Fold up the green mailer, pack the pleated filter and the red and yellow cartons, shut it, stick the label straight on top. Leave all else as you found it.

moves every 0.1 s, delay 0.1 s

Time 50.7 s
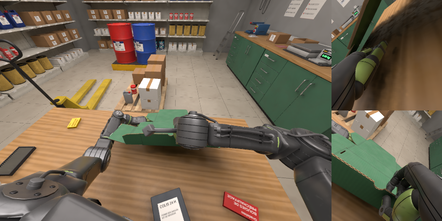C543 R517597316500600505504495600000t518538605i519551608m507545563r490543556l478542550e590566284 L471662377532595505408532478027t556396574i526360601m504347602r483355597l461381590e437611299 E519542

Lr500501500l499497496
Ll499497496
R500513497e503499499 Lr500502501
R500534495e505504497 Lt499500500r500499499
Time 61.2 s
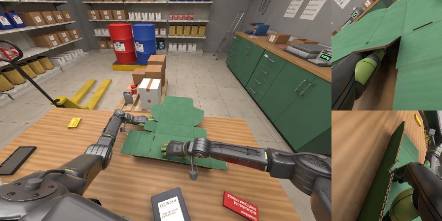C543 R515649324502596528402496521096t515485622i521603625m502603625r487607621l472604602e602579275 L475661379533594504407533481029t554397576i526359600m504347602r482357600l460379588e439609304 E519542

Rt502507502 L515470476501514500500t502499496
Rt501508502i500499500m505508500 L504479469505513500500t506500496m500500501
Rt501508502 L501489468510511499500
Rt501509502m505508500 L503497472514508498500t509501497m500501501
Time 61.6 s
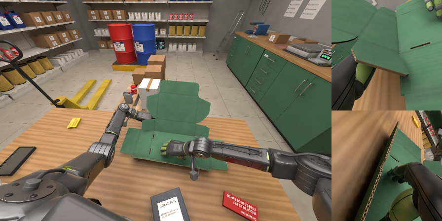C543 R514647323500596529402494521096t516485622i521607624m503604625r487607621l472604602e602579274 L481651374533594500406533497026t547394575i526359600m504346601r482357600l460379588e439610302 E519542

Rm500502500 L504502478516505498500t508502498
Rt503509503m499498501 L505505481517504498500t508503499
Rt503508502i500498501m498496501 L503507482518502498500t509504500
Rt503507502m498495501 L501509483518501498500
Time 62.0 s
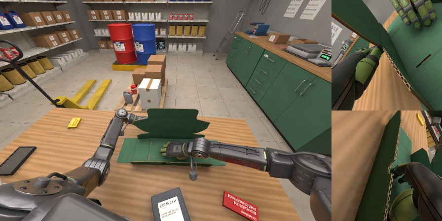C543 R515650323503596527402497521096t514486622i521607623m506611625r487607621l472604602e601579275 L483650365538591519408535515025t550393571i526359600m504347602r482357600l460379588e436619290 E519542

Rt503506501i500498501m498495501 L499510485516501499500
L498507491510501500500t509504501
Lt511504502
Ri501497501m499496501 Lt513505502
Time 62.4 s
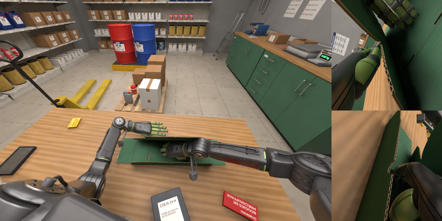C543 R515650323503596527402498520096t513486622i520607624m505609625r487607621l472604602e601579276 L484651361540584536409534522025t548393571i526359600m504347602r482357600l460379588e435624279 E519542

Rt504506502m499495501 Lt513506503
Rt505506502m499494501 Lt514507503
Lt515507504l500501500
Rt505506502i501497501 Lt516508504
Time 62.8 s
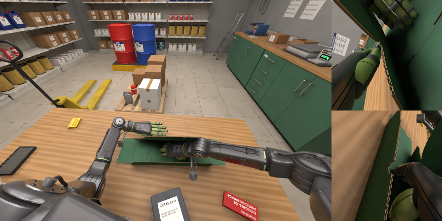C543 R515650323503596527402497520096t514485622i521607624m504607625r487607621l472604602e600579276 L484651361541584536409535522025t549393572i526359600m504347602r482357600l460379588e435624279 E519542

Rm500496501 L499505499499501502500t516509504
L496502505493501503500t518510503l499496495
Ri501497501m500497500 L494499511487501504500
Rt505506501i501496501 L496497513484501504500t517509501
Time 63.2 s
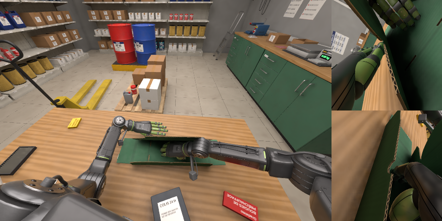C543 R515650323503596527402497520096t514486622i521606624m503606625r487607621l472604602e601579276 L484651361540585533409535521027t551395575i526359600m504347602r482357600l461382591e435623282 E519542

Rt505506501i501495501 L498496515483499504500t514508500
Ri501494501 L499498519484497503500t507504500
Rt506506501i500492502m500499500 L498500522485494502500t502501500
Rt505506502i500489504m500500501 L492502522487491502500t498498500
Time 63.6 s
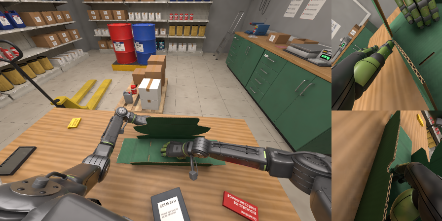C543 R515650323503596527402497520096t515486622i521607623m503604625r487607621l472604602e601578275 L482650366536593512407535511036t568404577i526359600m504347602r482357600l460380588e437615295 E519542

Ri500487504 L481500520490489503500t495496499r500497497
Rt505506502i500486504m501501501 L465496512495489503500t494496498
Ri500486503m501502500 L453492505499490503500t495496498
Ri500486503m501503500 L449491502500490503500t497497498r500499498
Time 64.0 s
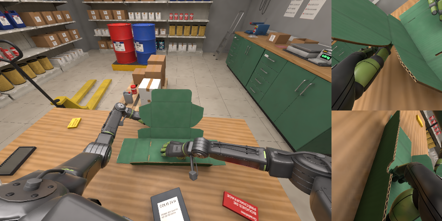C543 R514650323502596527402497520096t515484621i521605624m503603626r487607621l472604602e600578275 L476650375533595499406532492034t565402576i526359600m504347602r482355598l460380588e435608303 E519542

Rm501503499 L449490502500490503500t493496499r500500499
L450490500500490503500r500501501
Ri500487503 L451489496500489503500r500501501
Rm499500500 L456486486500488504500
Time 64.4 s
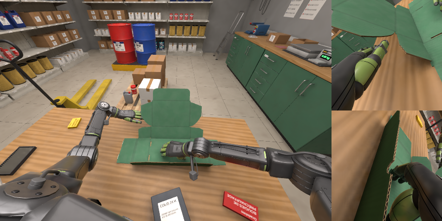C543 R515650323502596527402496520096t515484622i521605624m505606625r487607621l472604602e601578275 L451646376528596504407528476029t557397574i526359600m504347602r482355597l460379588e424607298 E519542

L460482476499486505500e475511465
L467480467498486505500l500498497
L473479461498486505500
L476478459498486505500
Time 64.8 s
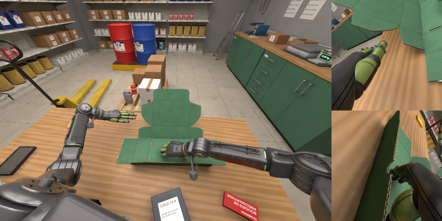C543 R515650323502596527402497520096t515485622i521605624m504606625r487607621l472604602e601578275 L433639367521598508412522457028t556396574i526359600m504347602r482355598l460379588e414611284 E519542

L480481464498488505500
R504509499 L490489480498493503500
L498497494
Rt505506501
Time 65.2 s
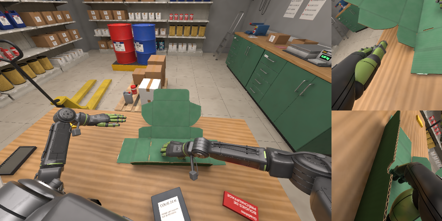C543 R515650323502596527402497520096t514485622i520605624m504606625r487607621l472604602e601578276 L424632353513599509420516442028t556396574i526359600m504347602r482355598l461380588e407613269 E519542

hold
L501499500
Rt507506501
Rt506506501
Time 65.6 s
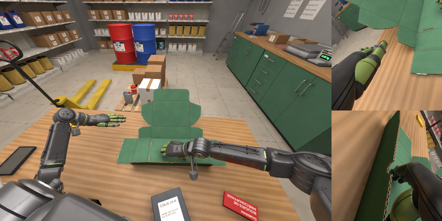C543 R515650323502596527402497520096t515485622i521605624m504606625r487607621l472604602e601578275 L424632353513599508420515442028t556396574i526358600m504347602r482355598l461380588e407613269 E519542

Rt505506501i501486503 L501500501
Rt504507502
hold
L501499500
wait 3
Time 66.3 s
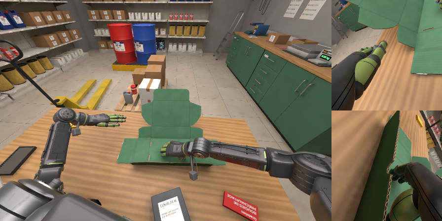C543 R515650323502596527402497520096t515485621i521605624m504606625r487607621l472604602e601579275 L424632353513599508420515442028t556396574i526358599m504347602r482355598l461379588e407613269 E519542

Rt504507501
hold
hold
Rt504507502
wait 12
Ll500501500
hold
hold
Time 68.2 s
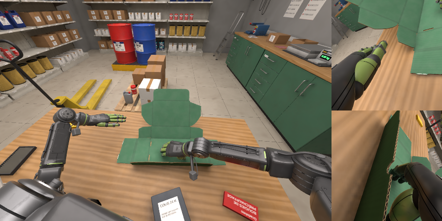C543 R515650323502596527402497520096t515486622i521604624m504606625r487607621l472604602e601578275 L424632353513599508420515442028t556396574i526358599m504347602r482355598l461380589e407613269 E519542

Ll499496495
hold
hold
Li500497497
hold
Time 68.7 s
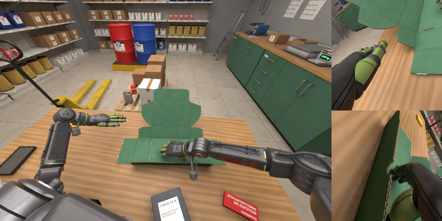C543 R515650323502596527402497520096t515486622i521604624m504606625r487607621l472604602e601578275 L424632353513599508420515442028t556396574i526358599m504347602r482355598l461380589e407613269 E519542

hold
hold
hold
Li500501500
hold
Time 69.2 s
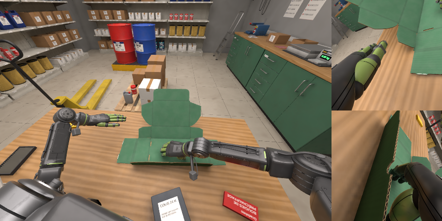C543 R515650323502596527402497520096t515486622i521604624m504606625r487607621l472604602e601578275 L424632353513599508420515442030t556396574i527355596m504347602r482355598l461380588e407613269 E519542

Li500501500
hold
hold
Ri501487503
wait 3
Li500500501
Lt501502502i501503504m500507507r500501501
Lt499508510i502509510m500546525r501518514l500504503
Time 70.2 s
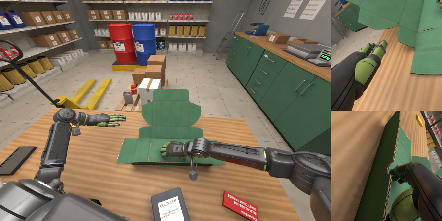C543 R515650323502596527402497520096t515486622i521604624m504606625r487607621l472604602e601578275 L424632353513599508420515442029t555396574i526357597m504347602r482355598l461379588e407613269 E519542

Lt493515516i502522518m501596508r504573520l505539517
Lt484520516i502525518m501602460r507603485l514576499
Lt479515511i501519512m501563439r507582449l517575463
Lt486510504m500518458r504535446l506542450
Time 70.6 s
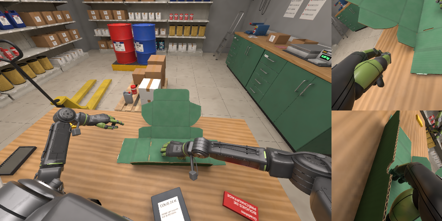C543 R515650323502596527402497520096t515486622i521604624m504606625r487607621l472604602e601579275 L424632353513599508420515442000t544413592i529380616m505456594r488448605l473440600e407613269 E519542

Lt493504501i500507504l505508467
Lt499502500m500499495r500500493l503498489
Lt500503501r500499495l501499497
R505508500498501499500 L503499499t500503501
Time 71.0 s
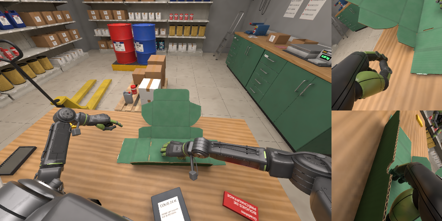C543 R515650323502596527402497520096t515486622i521604624m504606625r487607621l472604602e601579275 L424632353513599508420515442000t534419594i529389621m505460566r490463563l478463556e407613269 E519542

R508501505495501499500 L519497496502506498500t499502500
R512492512491502500500 L537497493503512496500t499501500
R515490520487503501500t502502500i501488503 L540505499503515496500
R515492523485503502500t498497500i500501500e490492509 L532516509502516497500
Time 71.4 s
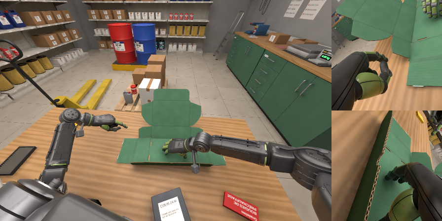C543 R518648326503598517403499522093t518492623i522593627m504606625r487607621l472604602e601575276 L435632351518598509414520452000t533422594i529390622m505459564r491462559l478462555e409615268 E519542

R510499518487502503500t497497500i499511498e488504506 L518530521501514497500
R506507511492501502500i499513497e489511503 L506538529501511497500
R503511505496500501500t498499500e491511501 L506538528502510496500
R501511501499500500500t499499500 L513533522502508497500
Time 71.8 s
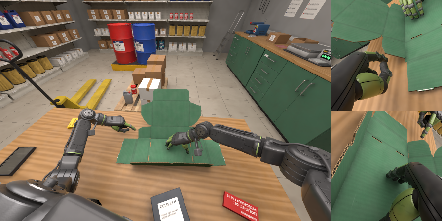C543 R521649332499600501403499525096t516489623i521604625m505606625r487607621l472604602e597576278 L441646361523597506408524471000t533422594i529390622m505459564r491462559l478462555e414614279 E519542

R502511498 L524520509502504499500
L531504495
Rm498502502 L524490479500496500500
Rm498503502 L512480468500492500500e497519461
